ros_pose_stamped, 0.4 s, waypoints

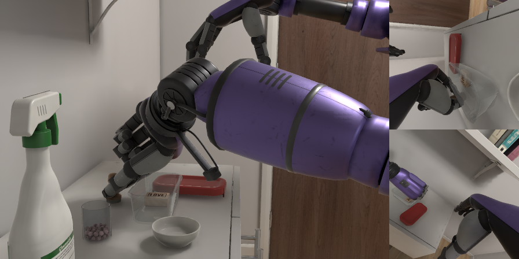R 660 62 279, 0 0 -100, 100 0 0, 168, tips 26 -18 216, 37 182 218, 7 183 219, -22 184 213, -49 181 180. L 904 348 44, 77 -9 -63, 18 98 7, 0, tips 37 -65 218, 36 -101 220, 9 -70 112, -16 -58 117, -35 -60 106. Camera 641 1179 312, 10 -98 -17, -99 -11 1
right_pose: {position: {x: 0.6604, y: 0.0625, z: 0.2793}, orientation: {x: 0.707, y: 0.707, z: 0.000, w: 0.000}}
right_gripper: {position: 0.1680}
right_thumb: {thumb_x: 0.0262, thumb_y: -0.0185, thumb_z: 0.2162}
right_index: {index_x: 0.0369, index_y: 0.1823, index_z: 0.2183}
right_middle: {middle_x: 0.0069, middle_y: 0.1831, middle_z: 0.2193}
right_ring: {ring_x: -0.0219, ring_y: 0.1838, ring_z: 0.2128}
right_little: {little_x: -0.0491, little_y: 0.1807, little_z: 0.1800}
left_pose: {position: {x: 0.9039, y: 0.3485, z: 0.0437}, orientation: {x: 0.095, y: 0.898, z: -0.005, w: 0.429}}
left_gripper: {position: 0.0000}
left_thumb: {thumb_x: 0.0368, thumb_y: -0.0645, thumb_z: 0.2179}
left_index: {index_x: 0.0365, index_y: -0.1008, index_z: 0.2203}
left_middle: {middle_x: 0.0094, middle_y: -0.0704, middle_z: 0.1116}
left_ring: {ring_x: -0.0161, ring_y: -0.0576, ring_z: 0.1174}
left_little: {little_x: -0.0349, little_y: -0.0602, little_z: 0.1063}

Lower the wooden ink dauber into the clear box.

right_pose: {position: {x: 0.6602, y: 0.0627, z: 0.2795}, orientation: {x: 0.707, y: 0.707, z: 0.000, w: 0.000}}
left_pose: {position: {x: 0.8984, y: 0.3529, z: 0.1093}, orientation: {x: 0.101, y: 0.913, z: 0.004, w: 0.396}}
left_thumb: {thumb_x: 0.0385, thumb_y: -0.0710, thumb_z: 0.2163}
left_index: {index_x: 0.0362, index_y: -0.0971, index_z: 0.2191}
left_middle: {middle_x: 0.0094, middle_y: -0.0701, middle_z: 0.1119}
left_ring: {ring_x: -0.0158, ring_y: -0.0572, ring_z: 0.1177}
left_little: {little_x: -0.0336, little_y: -0.0604, little_z: 0.1060}
